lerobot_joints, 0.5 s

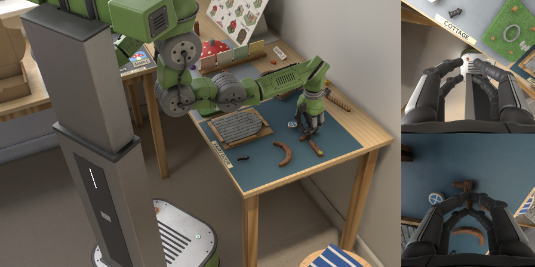R joints 33 -9 71 33 39 -117 111, 453 -441 799, -1 0 -100, -26 -97 0, 0, tips 18 -5 147, 18 8 147, -18 6 146, -18 -6 146. L joints -14 -50 89 77 111 159 -145, 367 124 909, 0 0 -100, 0 -100 0, 17, tips 18 17 146, 18 -17 147, -18 -17 147, -18 17 147. Torso joints 686. Base. Camera -720 -940 1915, 56 48 -67, 60 -80 -7
{"right_j1.pos": 33.1, "right_j2.pos": -9.2, "right_j3.pos": 71.5, "right_j4.pos": 32.9, "right_j5.pos": 39.2, "right_j6.pos": -117.2, "right_j7.pos": 111.2, "right_grip.pos": 0, "right_thumb_x.pos": 18.4, "right_thumb_y.pos": -4.7, "right_thumb_z.pos": 146.5, "right_index_x.pos": 18.4, "right_index_y.pos": 7.8, "right_index_z.pos": 146.7, "right_middle_x.pos": -18.4, "right_middle_y.pos": 6.4, "right_middle_z.pos": 146.3, "right_ring_x.pos": -18.4, "right_ring_y.pos": -6.4, "right_ring_z.pos": 146.3, "left_j1.pos": -14.3, "left_j2.pos": -49.8, "left_j3.pos": 89.3, "left_j4.pos": 77.1, "left_j5.pos": 110.7, "left_j6.pos": 158.6, "left_j7.pos": -145.0, "left_grip.pos": 14, "left_thumb_x.pos": 18.4, "left_thumb_y.pos": 16.6, "left_thumb_z.pos": 146.4, "left_index_x.pos": 18.4, "left_index_y.pos": -16.6, "left_index_z.pos": 146.7, "left_middle_x.pos": -18.4, "left_middle_y.pos": -16.6, "left_middle_z.pos": 146.7, "left_ring_x.pos": -18.4, "left_ring_y.pos": 16.6, "left_ring_z.pos": 146.7, "t1.pos": 686.0, "forward.pos": 0.0, "left.pos": 0.0, "turn_left.pos": 0.0}

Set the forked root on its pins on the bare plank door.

{"right_j1.pos": 31.6, "right_j2.pos": -7.6, "right_j3.pos": 69.2, "right_j4.pos": 31.9, "right_j5.pos": 38.0, "right_j6.pos": -114.9, "right_j7.pos": 111.5, "right_grip.pos": 0, "right_thumb_x.pos": 18.4, "right_thumb_y.pos": 1.2, "right_thumb_z.pos": 143.5, "right_index_x.pos": 18.4, "right_index_y.pos": -1.4, "right_index_z.pos": 142.2, "right_middle_x.pos": -18.4, "right_middle_y.pos": -1.6, "right_middle_z.pos": 142.1, "right_ring_x.pos": -18.4, "right_ring_y.pos": 1.7, "right_ring_z.pos": 142.0, "left_j1.pos": -14.3, "left_j2.pos": -49.7, "left_j3.pos": 89.3, "left_j4.pos": 76.9, "left_j5.pos": 110.7, "left_j6.pos": 158.6, "left_j7.pos": -145.0, "left_grip.pos": 14, "left_thumb_x.pos": 18.4, "left_thumb_y.pos": 16.7, "left_thumb_z.pos": 146.4, "left_index_x.pos": 18.4, "left_index_y.pos": -16.9, "left_index_z.pos": 146.8, "left_middle_x.pos": -18.4, "left_middle_y.pos": -16.9, "left_middle_z.pos": 146.8, "left_ring_x.pos": -18.4, "left_ring_y.pos": 16.9, "left_ring_z.pos": 146.8, "t1.pos": 686.0, "forward.pos": 0.2, "left.pos": 0.1, "turn_left.pos": 0.0}
